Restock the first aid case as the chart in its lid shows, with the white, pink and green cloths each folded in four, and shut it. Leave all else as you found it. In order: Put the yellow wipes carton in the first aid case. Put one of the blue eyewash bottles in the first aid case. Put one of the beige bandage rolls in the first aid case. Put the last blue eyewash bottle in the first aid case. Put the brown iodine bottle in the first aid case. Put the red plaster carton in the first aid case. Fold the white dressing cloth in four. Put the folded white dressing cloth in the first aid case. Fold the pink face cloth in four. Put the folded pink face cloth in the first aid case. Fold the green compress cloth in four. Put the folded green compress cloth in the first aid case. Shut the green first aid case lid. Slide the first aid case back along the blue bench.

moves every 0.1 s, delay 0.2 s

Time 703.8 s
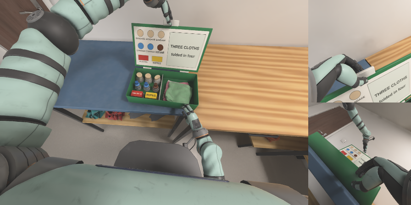C562 R539619303475556579483417553020t513523604i518555605m504555605e557611185 L521558385551585485484492402014t513474605i518447606m504448605e442534318 E506554

L499496493
Rm499504501 L499496493502500500500i500501499
L499497493502501500500
L499497493502501500500
L499497494
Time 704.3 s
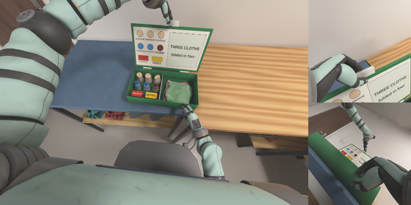C562 R539619303475556579483417553020t513523604i518555605m504556605e557611185 L520557382552585488485496401014t513474605i518447606m504448605e437534318 E506554

L499497494502500499500i499501500
Rm500503502 L499497493
L499497493501500500500
L499497493502500500500i500501500
L499498493
